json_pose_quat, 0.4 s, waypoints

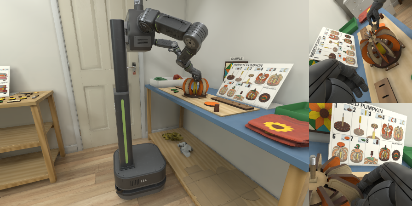R 443 -157 944, 25 34 -91, 86 -51 4, 0, tips 13 34 104, 20 46 105, 5 47 104, -9 36 47, -18 35 43. L 486 212 1061, 0 0 -100, -33 94 0, 14, tips 13 -26 105, 20 -53 105, 5 -53 105, -8 -34 56, -18 -33 50. Base. Camera -162 -1119 1088, 26 92 -28, 96 -28 -1
{"right": {"position": [0.443, -0.157, 0.944], "rotation": [0.088, -0.848, -0.485, -0.197], "gripper": 0.000, "thumb": [0.013, 0.034, 0.104], "index": [0.020, 0.046, 0.105], "middle": [0.005, 0.047, 0.104], "ring": [-0.009, 0.036, 0.047], "little": [-0.018, 0.035, 0.043]}, "left": {"position": [0.486, 0.212, 1.061], "rotation": [0.000, -0.169, 0.986, 0.001], "gripper": 0.014, "thumb": [0.013, -0.026, 0.105], "index": [0.020, -0.053, 0.105], "middle": [0.005, -0.053, 0.105], "ring": [-0.008, -0.034, 0.056], "little": [-0.018, -0.033, 0.050]}, "base": [0.000, 0.000, 0.000]}

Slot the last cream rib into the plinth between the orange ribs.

{"right": {"position": [0.443, -0.158, 0.935], "thumb": [0.018, 0.069, 0.082], "index": [0.016, 0.028, 0.095], "middle": [0.004, 0.030, 0.094], "little": [-0.018, 0.035, 0.042]}, "left": {"position": [0.486, 0.213, 1.060], "gripper": 0.015, "thumb": [0.012, -0.025, 0.105], "index": [0.020, -0.054, 0.105]}}
